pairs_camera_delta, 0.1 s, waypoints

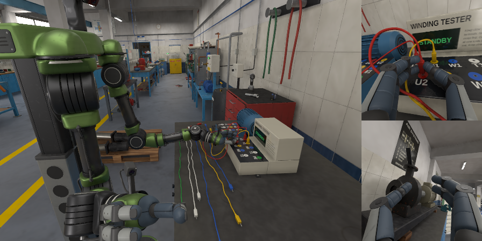R -30 120 228, 45 -32 -83, -89 -8 -45, 40, tips 0 -29 145, 12 28 147, -12 28 146. L 321 99 1098, 98 -5 19, 19 53 -82, 5, tips 0 11 143, 12 -12 146, -12 -11 147. Base. Camera 1531, -3 -94 -35

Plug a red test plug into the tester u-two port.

R: position x=+0 y=+0 z=+0 rotation rx=+0.0 ry=-0.3 rz=+0.0 grip=+1 thumb thumb_x=+0 thumb_y=+0 thumb_z=+0 index index_x=+0 index_y=+0 index_z=+0 middle middle_x=+0 middle_y=+0 middle_z=+0 | L: position x=+1 y=+16 z=+6 rotation rx=+0.0 ry=-0.5 rz=+1.3 grip=-5 thumb thumb_x=+0 thumb_y=-22 thumb_z=-12 index index_x=+0 index_y=+19 index_z=-9 middle middle_x=+0 middle_y=+21 middle_z=-10 | base forward=+0 left=-1 turn_left=+0.0
